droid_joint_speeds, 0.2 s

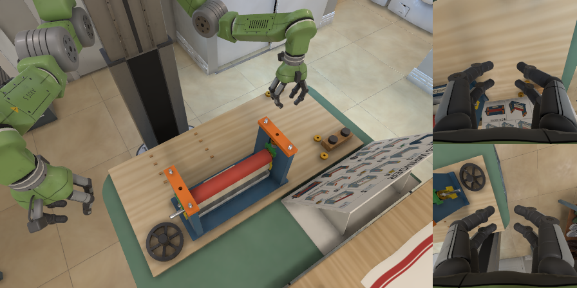R joints 20 0 95 16 123 144 -156, 516 -356 264, 0 1 -100, -20 -98 -1, 33, tips 18 -25 147, 18 24 146, -18 24 147, -18 -24 146. L joints 25 -31 70 70 140 129 4, 431 334 124, 14 -5 -99, 28 96 -1, 39, tips 19 28 146, 18 -27 146, -18 -28 146, -18 28 146. Torso joints 833. Base. Camera 851 -181 800, -48 26 -83, 51 86 -3

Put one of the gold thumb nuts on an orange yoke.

[0.00, 0.00, -0.01, 0.00, 0.00, 0.00, 0.00, 0.74, 0.000, 0.000, 0.000, 0.000, 0.000, 0.000, 0.000, 0.000, 0.000, 0.000, 0.000, 0.000, 0.62, -0.21, -0.23, 0.13, 0.34, -0.41, -0.58, 0.69, 0.000, 0.000, 0.000, 0.000, 0.000, 0.000, 0.000, 0.000, 0.000, 0.000, 0.000, 0.000, 0.000, 0.000, 0.000, 0.00]
